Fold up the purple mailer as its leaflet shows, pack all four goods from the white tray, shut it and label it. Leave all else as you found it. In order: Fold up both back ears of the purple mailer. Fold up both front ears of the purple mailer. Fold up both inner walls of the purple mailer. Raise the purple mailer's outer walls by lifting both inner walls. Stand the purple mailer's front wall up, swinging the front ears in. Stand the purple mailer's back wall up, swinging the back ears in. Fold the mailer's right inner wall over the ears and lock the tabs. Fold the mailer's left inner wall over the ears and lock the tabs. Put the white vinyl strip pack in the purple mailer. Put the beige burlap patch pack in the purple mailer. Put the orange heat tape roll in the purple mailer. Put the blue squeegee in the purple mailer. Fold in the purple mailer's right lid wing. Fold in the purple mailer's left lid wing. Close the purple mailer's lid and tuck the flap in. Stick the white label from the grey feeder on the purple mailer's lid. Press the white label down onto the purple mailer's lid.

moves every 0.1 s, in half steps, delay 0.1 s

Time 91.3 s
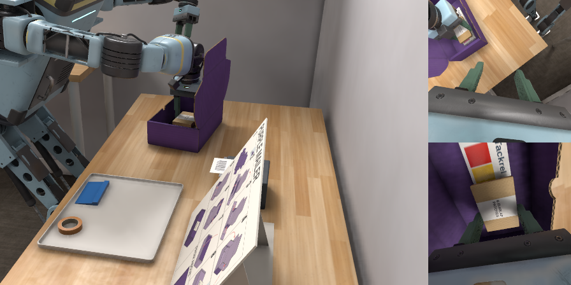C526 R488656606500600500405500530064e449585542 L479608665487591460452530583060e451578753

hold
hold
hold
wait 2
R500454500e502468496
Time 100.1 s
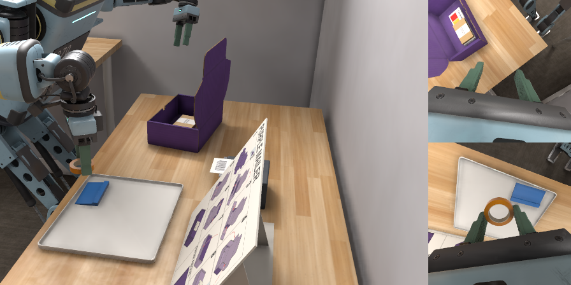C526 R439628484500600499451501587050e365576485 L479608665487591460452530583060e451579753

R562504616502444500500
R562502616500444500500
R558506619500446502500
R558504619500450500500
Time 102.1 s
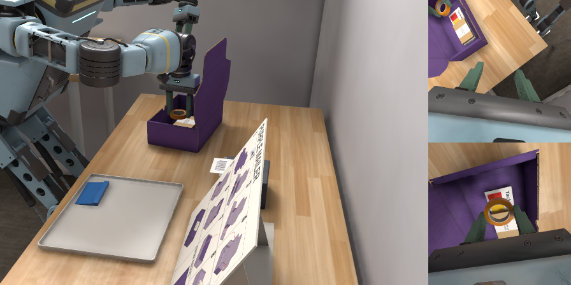C526 R482648586499600500405499530050e439587523 L479608665487591460452530583060e451579753

R500548500500500500519
R500522498
hold
R500500500
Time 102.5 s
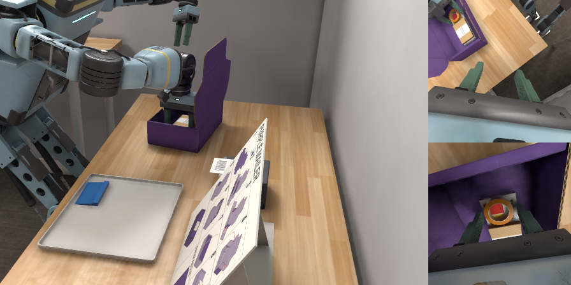C526 R482657586499600500405499530069e439589524 L479608665487591460452530583060e451579753

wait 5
R498498498
hold
hold
hold
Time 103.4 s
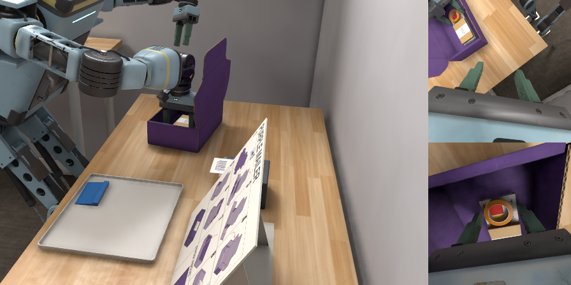C526 R482657586499600500405500530069e439589524 L479608665487591460452530583060e451579753

R500456500
R500412500
R500396500
R498406498500500500540e500450494
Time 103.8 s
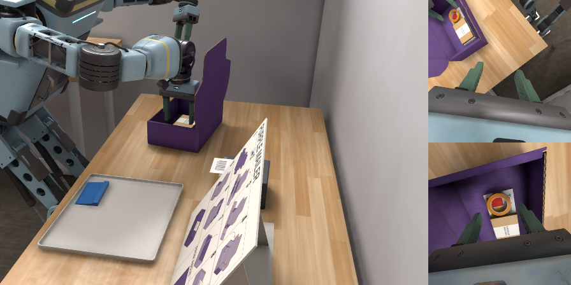C526 R482642586500600500405500530069e439582522 L479608665487591459452530583060e451579753

R495424488500502500540e495456490
R490446475500504500535
R483470451500506500500
R475484427500508500500
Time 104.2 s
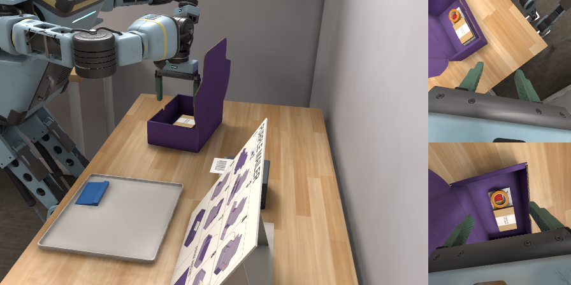C526 R480629580500600500406501533110e436575517 L479608665487590459452530583060e451579753

R466498404500510502500
R463502390500512502500e421500423
R460504382500514500500e413498427
R458502382500516500500e408498434
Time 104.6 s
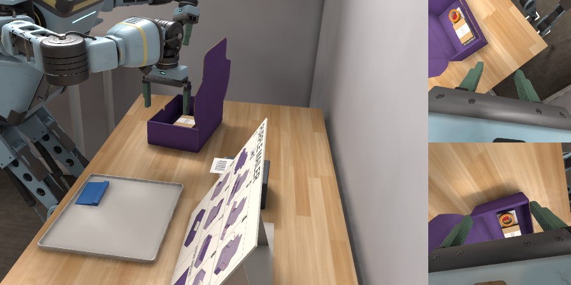C526 R472629557500600500409500541110e419576502 L479608665487590459452530583060e451579753

R456504385500518500500e404502442
R455504387500522500500e403502450
R451506389500536502500e403502458
R445508397500548502500e404502466
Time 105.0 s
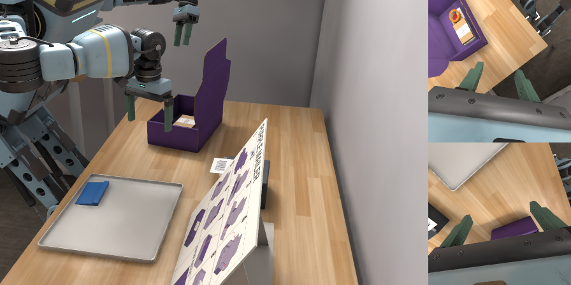C526 R462630533500600501418500558110e398576490 L479608665487590459452530583060e451579753

R444508411498556500500
R445508425498558500500
R448508439500560500500
R452508445500560500500
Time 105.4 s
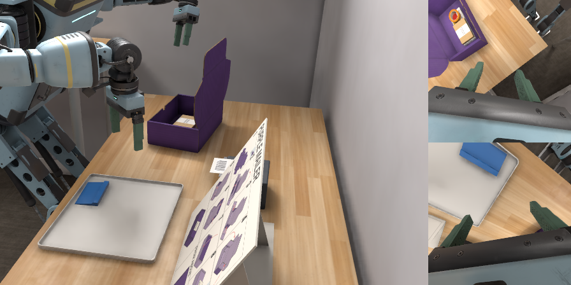C526 R450632516500600500450500587110e380576486 L479608665487590459452530583060e451579753

R452508447500560500500
R452508447500558500500
R452508447500558500500
R455508451500556500500
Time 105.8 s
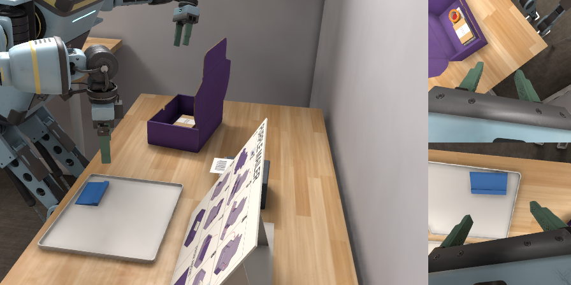C526 R440633505500600500492500600110e366576485 L479608665487590459452530583060e451579753

R472506470500536502500
hold
hold
hold
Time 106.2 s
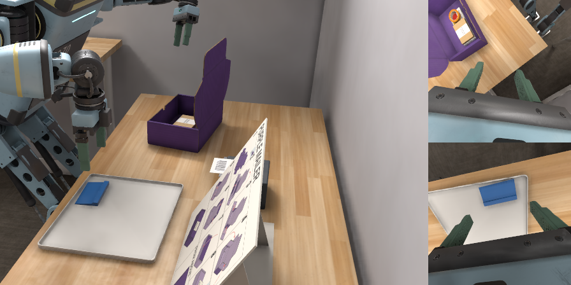C526 R437634501499600500508500600110e362576486 L479608665487591460452530583060e451579753

R502542498
R504584496
R504598496
R506584496
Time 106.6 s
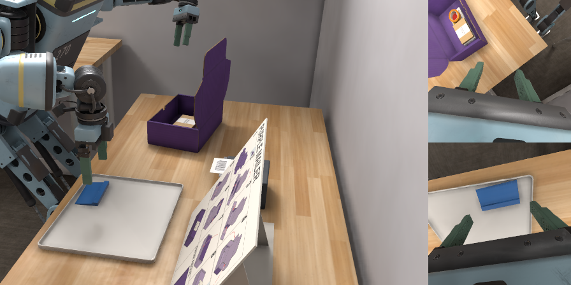C526 R437648500499600500508500600110e364578485 L479608665487591460452530583060e451579753

R502560498500500498500
R500536500
R500524500
R500522500
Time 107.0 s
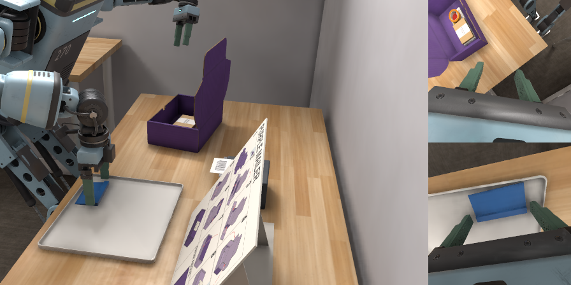C526 R437658500500600500508500600110e366579485 L479608665487591460452530583060e451579753

R500514500
hold
hold
R500502500500500500495
hold
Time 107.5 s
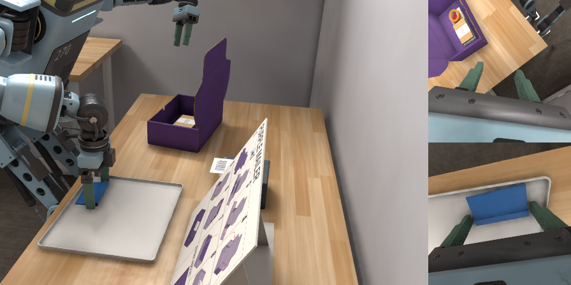C526 R437659500500600500508500600110e366580485 L479608665487591460452530583060e451579753

R500502500498500500495
R500502500498500500495
R500502500500500500495
R500502500500500500495
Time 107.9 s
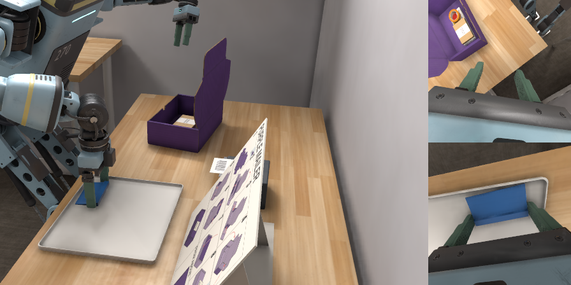C526 R437659500500600500508500600100e366580485 L479608665487591460452530583060e451579753

hold
hold
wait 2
R500458500
R500412500
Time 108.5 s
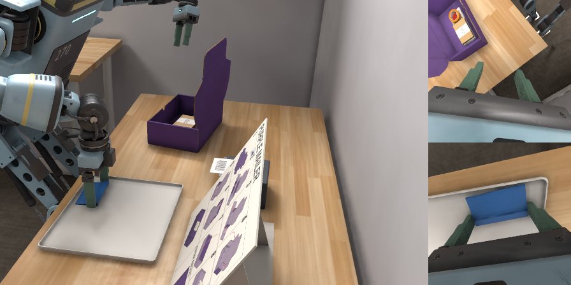C526 R437656500500600500508500600099e366579485 L479608665487591460452530583060e451579753

R500390500
R500396502
R507414508500502502500
R513434517500504502500
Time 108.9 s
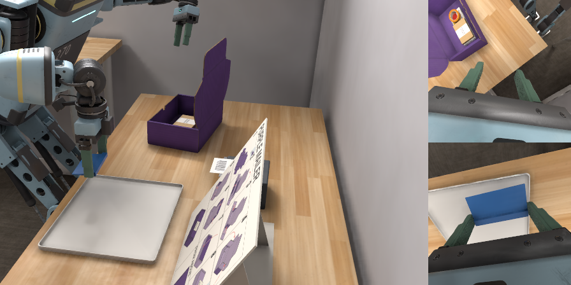C526 R438635501500600500508500600099e363576486 L479608665487591460452530583060e451579753

R528456532500508500500
R541476547500512500500
R561494570500516500500e582496501 Le500500502
R576502589500518500500
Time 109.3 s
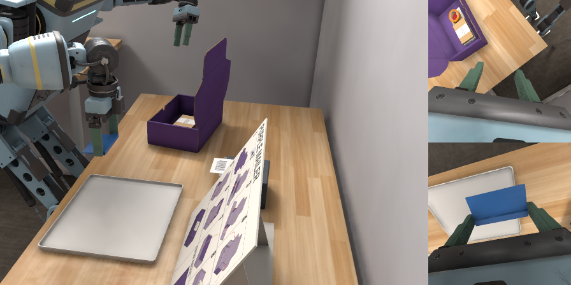C526 R446629511499600500517500599099e374576485 L479608665487591460452530583060e451578753

R583502601500520498500
R575504605500516500500
R565504608502512500500
R559502612502508498500
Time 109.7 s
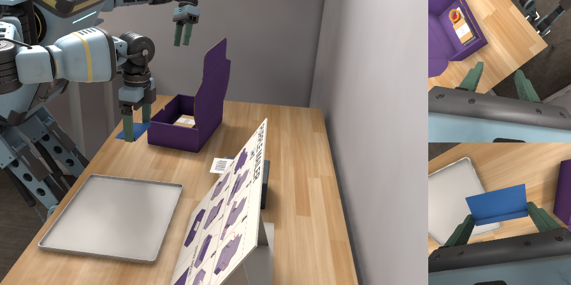C526 R463630533499600500528501596099e399576491 L479608665487591460452530583060e451578753

R554500615e603498549
R550498617e600494558
R548498617e596496566
R546498617e593498574
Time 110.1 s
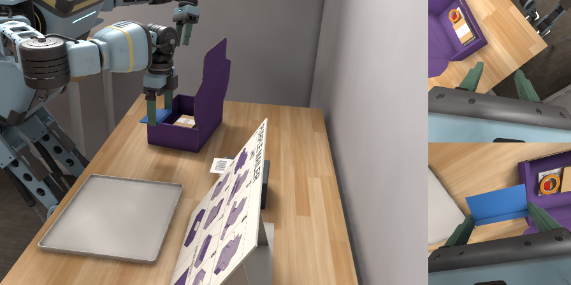C526 R474629558500600500530500595099e421575503 L479608665487591460452530583060e451578753

R546500617e585500577
R546498617e582498587
R543498611e572498590
R539500602e560500586
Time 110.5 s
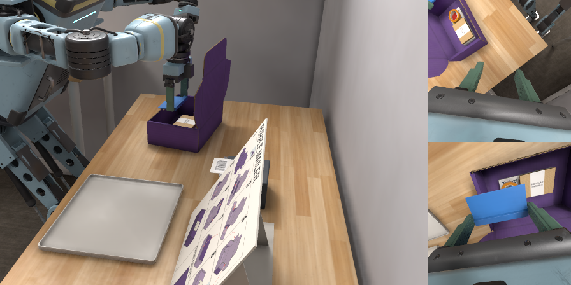C526 R483629583500600500530501595099e438575521 L479608665487591460452530583060e451578753

R529514578e540506566
R519530551
R512554525
R507574512
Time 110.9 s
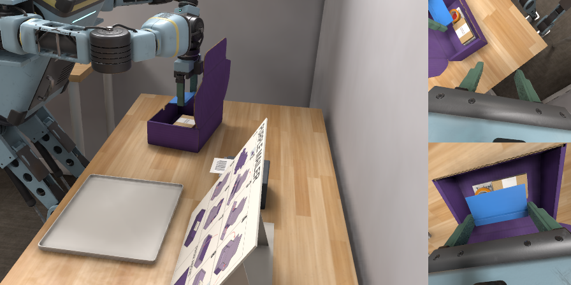C526 R488636595500600500530500595099e445578532 L479608665487591460452530583060e451578753

R502582502500502500500
R500576500
R500558500
R500538500500500500511
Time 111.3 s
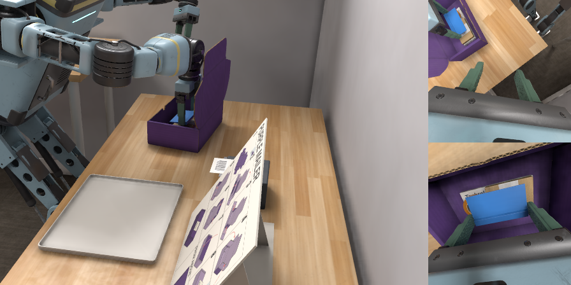C526 R488651596500600500531500595099e445587533 L479608665487591460452530583060e451578753

R500518500
hold
hold
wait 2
R494460500e499472492
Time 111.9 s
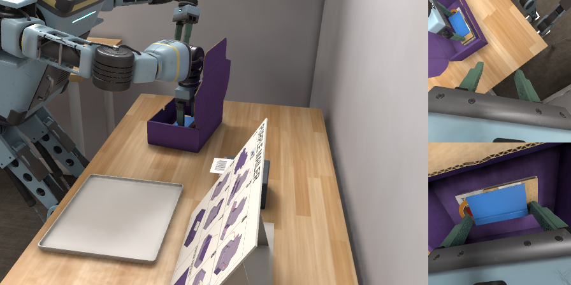C526 R488654596500600500531500595110e445589534 L479608665487591460452530583060e451578753

R486418499500498500500e497452482
R476402498502492498500e495448478
R467414490502482498500e488456471
R467428478506460494500
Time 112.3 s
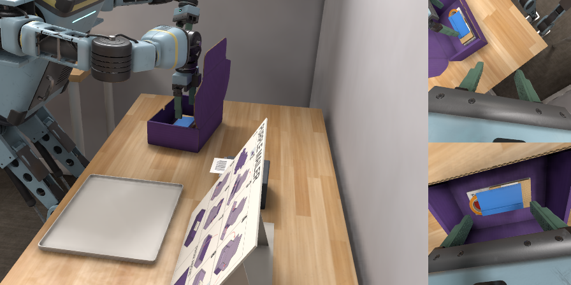C526 R485638595501600501527499596110e443578529 L479608665487590459452530583060e451578753

R468446464509436491500 L506498496500498502490
R467456456511424489500 L530488470501486510500
R467460454511420487500 L556480442499472518500
R471462448513420485500e437494430 L572476429499466520500
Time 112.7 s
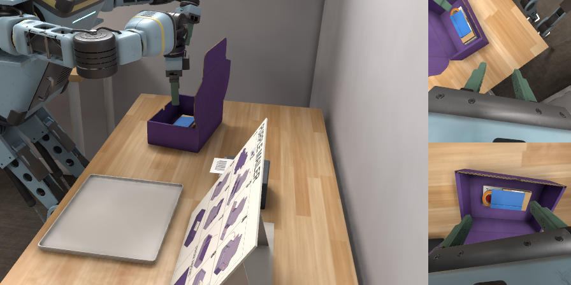C526 R477626588506599510479492598110e433576515 L483606661486590458445528579050e457578747

R472464442517422483500e423498423 L574476429499464520500
R477464429524430472500 L574476429497464520500
R483466417532438466500 L572476429497464522500
R490468410538446463500 L572474429497466520500
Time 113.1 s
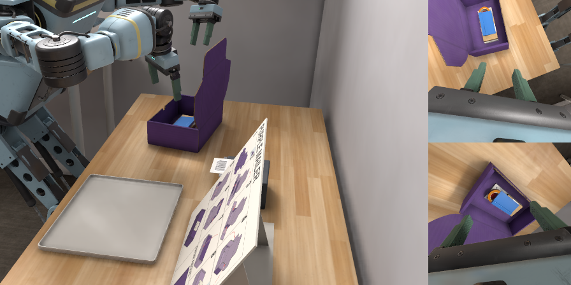C526 R472618574514594530430488570110e412578497 L499601646483587453423518561050e468576730

R494472408540454461500 L570476431499466520500
R500472408542460461500e389534463 L570478433499466520500
R504470412542462463500e416538479 L566478434497468518500
R519474421538474469500e455536493 L546484435497476512500
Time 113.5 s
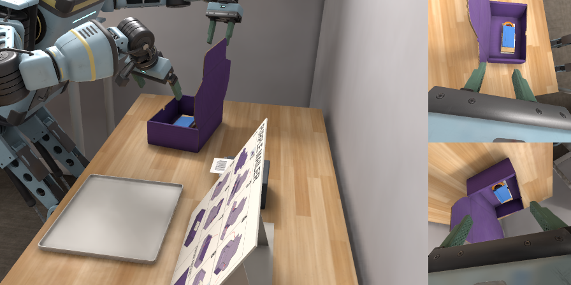C526 R471611554523575562409494540110e389585488 L514595631481583448409505540050e474572711

R536478436535486478500 L522490434497484508500
R545488459529494486500 L497494424492492505500
R547500481523498490500 L480498411490496503500
R545518509514500495500 L470500404490500503500
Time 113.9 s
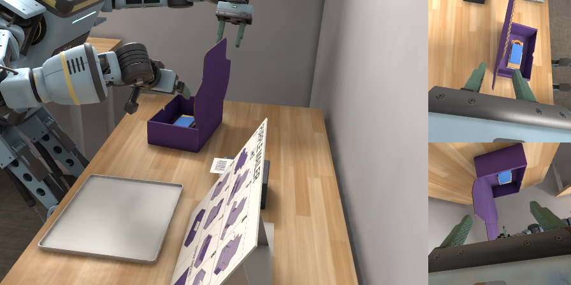C526 R479607542526554580405500531110e390591489 L517593615481580443405500531050e476572699

R542532531 L470500406492500503500
R528542556 L480500439494500502500
R511542569500500500500 L493500478
R501526552
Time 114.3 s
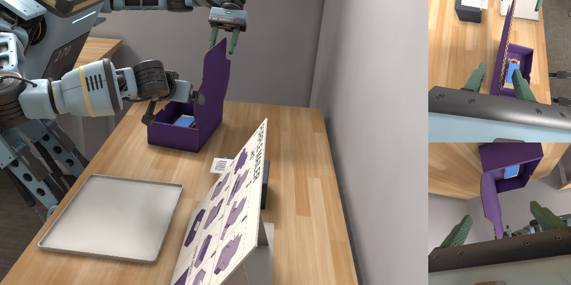C526 R486615550526550582405500531110e397597492 L512593599480577439405499531050e476573691

R499510520
hold
hold
hold
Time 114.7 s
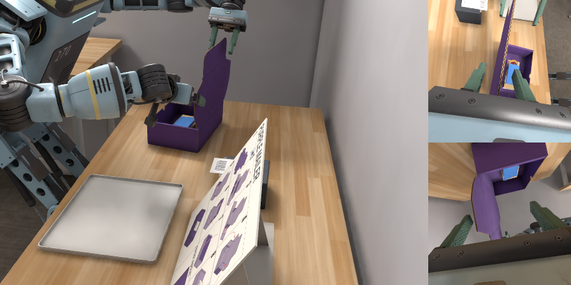C526 R486617555526550582405500531110e397597493 L512593599480577439405500531050e476573691

hold
hold
L500498500
hold
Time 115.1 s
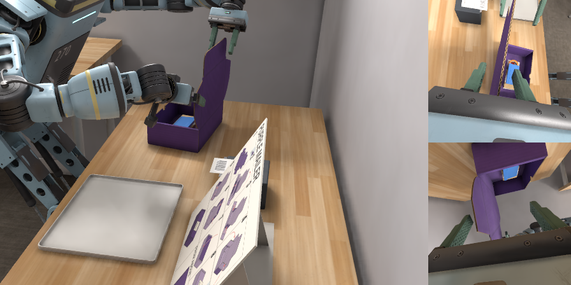C526 R486617555526550582405500531110e397597493 L512593600480577439405500531050e476573691

hold
hold
L504500504
L506500506500500500460
L506500504500500500460
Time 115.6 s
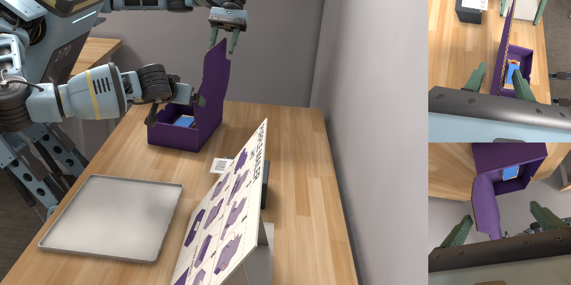C526 R486617555526550582405500531110e397597493 L512593600480577439405500531050e476573691

L502500500500500500460
L500500500500500500464
hold
hold
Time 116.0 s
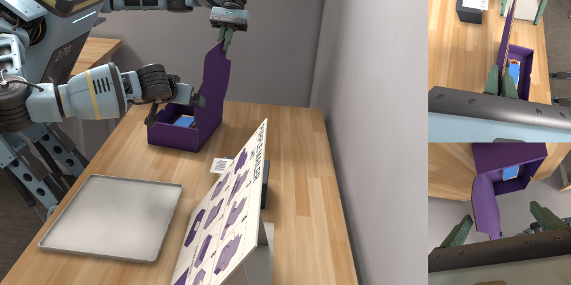C526 R486617555526550582405500531110e397597493 L513593600480577439405500531003e476573691

R494500502
R473500516 L500504500
R450500529500502500500e457484483 L500508500
R445500544
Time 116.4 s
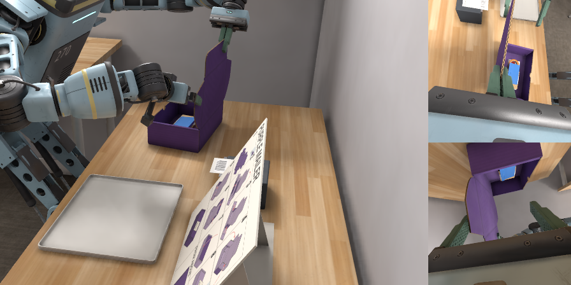C526 R481617558527550582405500532110e392596491 L512593600479577439405500532002e476573691

R453500555
R476500568
R499502572
R524500569
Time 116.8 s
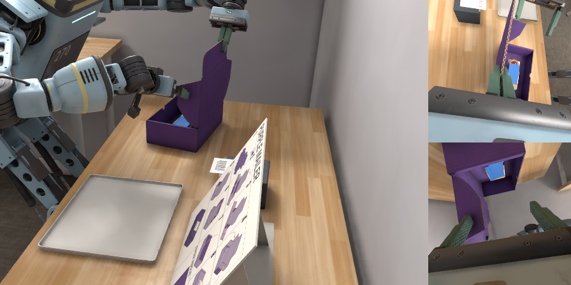C526 R475617571528550582405500532110e392596491 L512593600479577439405500532002e476573691

R544500555
R553500539e560512526
R552500523e554506525
R535500510
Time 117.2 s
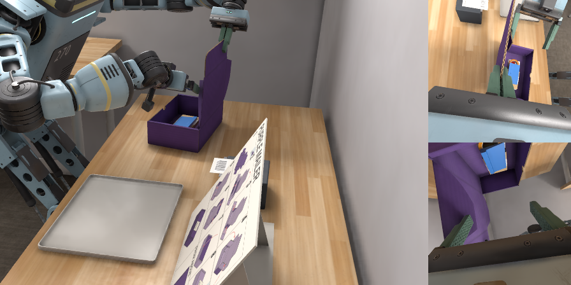C526 R484617579527550582405500532110e404599496 L513593601480577439405500531002e476573691

hold
hold
hold
R471500490
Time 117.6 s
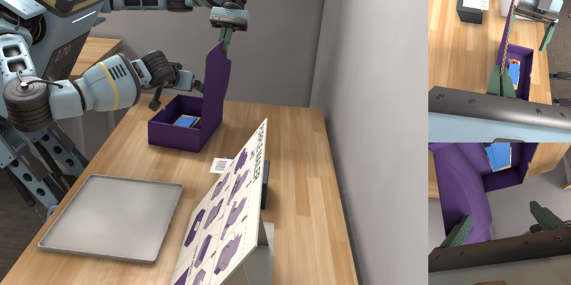C526 R486617580527550582405500531110e405599497 L513593601480577439405500531002e476573692

R440500474 L500508498500502500540
R439498452 L498504498500502500540
R454496437500500500460 L500502506498500500540
R472490436498500500460 L515504541490500505540
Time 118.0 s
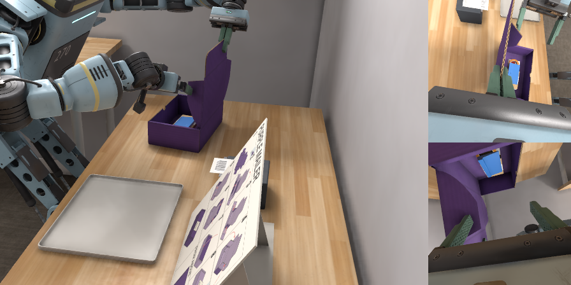C526 R474616571527550582405500532106e392596491 L513593601480576438405500531002e476573692

R488478443496498502460 L529508582480500507540
R513462455490498505460 L535510606474500508540
R536448464482500507473e540474505 L533508606474500508540e487534581
R552438467474500508500e571466515 L524512599476500508540
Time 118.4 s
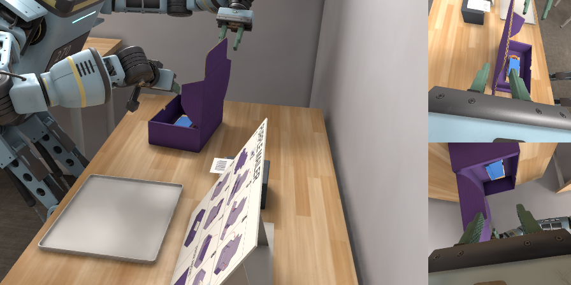C526 R476609560525557578405500531050e392591490 L519595621477564427405500531052e475581708

R562432468471500510500 L512518591480500507540
R569440476467500512500 L494532589484502507540
R571450487463500512500 L481540581486500505529
R562466504463502512500 L480542555490500503500
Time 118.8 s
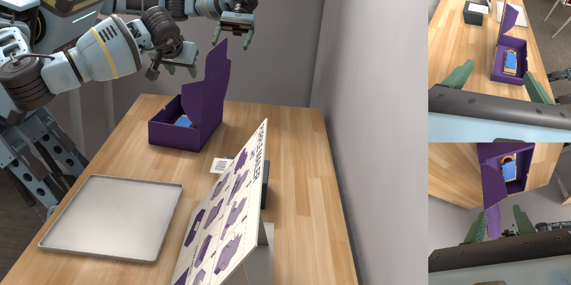C526 R491596554520575563405499531050e413583497 L519601639474553419405500531110e469589724

R550480523465502510500 L486538525494500502500
R539492548465500510500 L493540486496502502500
R533500572463500512500 L497542458
R530502588459500513500e580448587 L482544441
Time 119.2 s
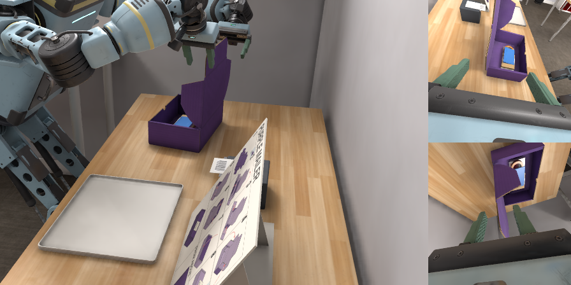C526 R500593564512591540405499531050e430573511 L517609638473550418405500531110e468595725

R528500592457500513500e577444601 L466542440
R528498592457500513500e572446618 L471526462e496512498
R526498585461500513500
R515498553474500506500
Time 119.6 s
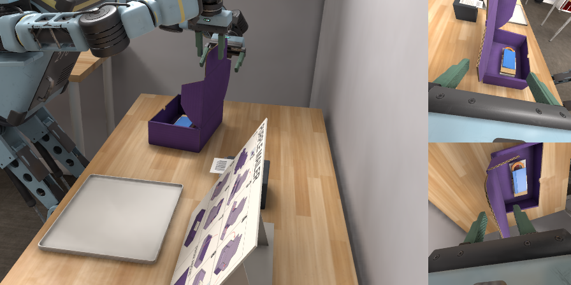C526 R506593583503599511405499531050e445562535 L512614630473550418405500531110e467598724

R505502518
L500500498
R500500498502500500500
hold
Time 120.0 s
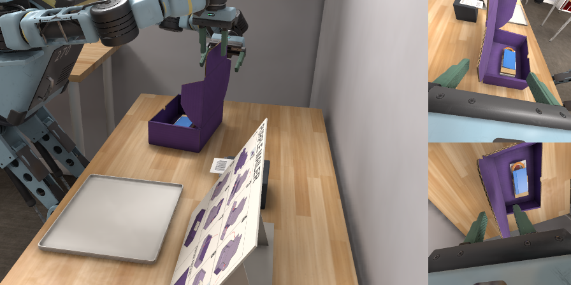C526 R507593585502600506405500531050e446561539 L512615630473550418405500531110e467598724

hold
hold
hold
L500500498
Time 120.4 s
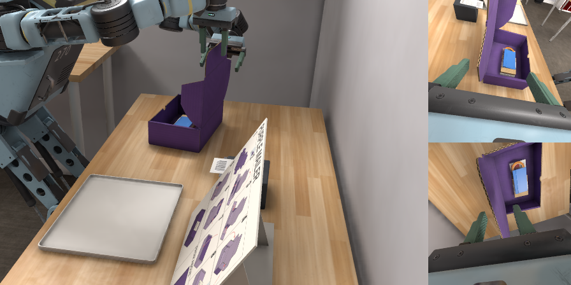C526 R507593585502600507405500531050e446561539 L512615630473550418405500531110e467598724

L500500498
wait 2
R504500500500498500500
R506500502500496500460
R504500502500498500460
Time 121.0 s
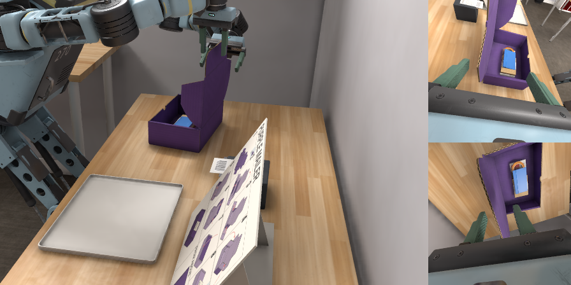C526 R507593585502600507405500530050e447561539 L512615630473550418405500531110e467598724

R502500500500500500460
R500500498500500500467
R500500500
hold
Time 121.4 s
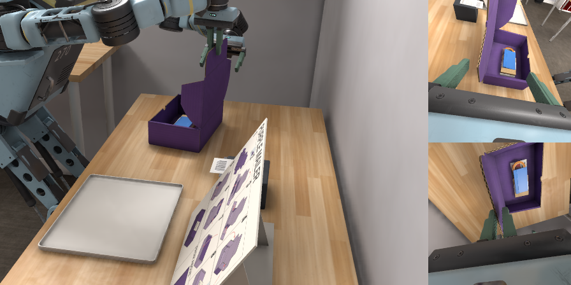C526 R507593585502600507404500529003e447561540 L512615630473550418405500531110e467598724

L494500500
R500504500 L470500508500498500500
R500508500 L443500514500496500500
L430498505500496500500
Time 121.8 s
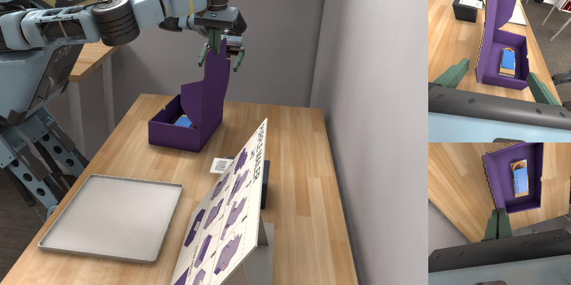C526 R508593585502600507404500529002e447561540 L508615631474550418405500530110e464599730

L431498484
L441498460
L456500441
L480500431
